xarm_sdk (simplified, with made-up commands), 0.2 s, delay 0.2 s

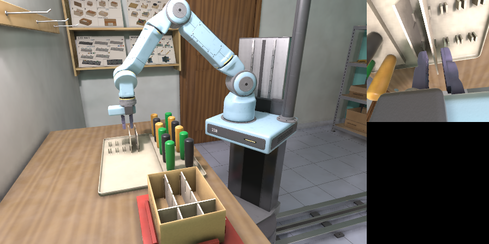R 511 -242 101, 0 1 -100, 86 -50 0, 18. Camera 996 536 427, -68 -66 -33, -69 72 -2
arm.set_servo_cartesian([510.6, -242.2, 101.2, -179.9, -0.3, 59.9])
arm.set_gripper_position(212)

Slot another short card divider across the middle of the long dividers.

arm.set_servo_cartesian([513.2, -245.2, 68.6, -180.0, -0.3, 59.9])
